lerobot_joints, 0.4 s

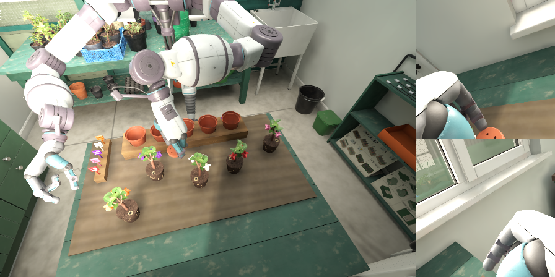R joints 61 44 -58 91 22 -48 115, 888 -217 168, 52 56 -64, 73 -68 0, 21, tips 22 29 153, 22 87 155, 9 54 93. L joints 88 33 -76 94 47 -103 94, 767 133 243, -5 -3 -100, -75 -66 6, 28, tips 22 -25 153, 22 -90 154, 9 -56 79. Torso joints 559. Base. Camera 1141 252 733, -64 -2 -76, -1 100 -1
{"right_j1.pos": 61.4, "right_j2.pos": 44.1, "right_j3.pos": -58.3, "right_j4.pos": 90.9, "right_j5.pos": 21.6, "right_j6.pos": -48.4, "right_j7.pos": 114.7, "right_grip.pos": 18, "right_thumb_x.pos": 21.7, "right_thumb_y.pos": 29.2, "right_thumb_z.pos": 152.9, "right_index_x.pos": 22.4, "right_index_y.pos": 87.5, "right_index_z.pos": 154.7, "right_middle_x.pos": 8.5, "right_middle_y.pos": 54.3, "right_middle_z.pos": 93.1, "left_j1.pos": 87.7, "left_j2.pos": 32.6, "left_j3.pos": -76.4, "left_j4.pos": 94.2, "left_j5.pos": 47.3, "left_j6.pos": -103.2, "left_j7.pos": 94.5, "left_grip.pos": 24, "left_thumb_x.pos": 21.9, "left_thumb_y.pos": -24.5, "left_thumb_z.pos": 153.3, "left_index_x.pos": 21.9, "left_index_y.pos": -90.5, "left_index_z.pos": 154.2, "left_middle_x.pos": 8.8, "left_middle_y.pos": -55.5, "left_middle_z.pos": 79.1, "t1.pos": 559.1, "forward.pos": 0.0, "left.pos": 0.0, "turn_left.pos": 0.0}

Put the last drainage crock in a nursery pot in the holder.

{"right_j1.pos": 61.4, "right_j2.pos": 44.2, "right_j3.pos": -58.3, "right_j4.pos": 90.9, "right_j5.pos": 21.6, "right_j6.pos": -48.4, "right_j7.pos": 114.7, "right_grip.pos": 18, "right_thumb_x.pos": 21.5, "right_thumb_y.pos": 29.5, "right_thumb_z.pos": 153.2, "right_index_x.pos": 22.3, "right_index_y.pos": 87.5, "right_index_z.pos": 154.6, "right_middle_x.pos": 8.7, "right_middle_y.pos": 54.3, "right_middle_z.pos": 93.3, "left_j1.pos": 87.0, "left_j2.pos": 30.8, "left_j3.pos": -76.7, "left_j4.pos": 103.7, "left_j5.pos": 50.2, "left_j6.pos": -101.3, "left_j7.pos": 89.6, "left_grip.pos": 11, "left_thumb_x.pos": 21.0, "left_thumb_y.pos": -33.5, "left_thumb_z.pos": 152.3, "left_index_x.pos": 22.4, "left_index_y.pos": -81.2, "left_index_z.pos": 152.8, "left_middle_x.pos": 8.7, "left_middle_y.pos": -55.5, "left_middle_z.pos": 79.0, "t1.pos": 558.8, "forward.pos": 0.0, "left.pos": 0.0, "turn_left.pos": 0.0}
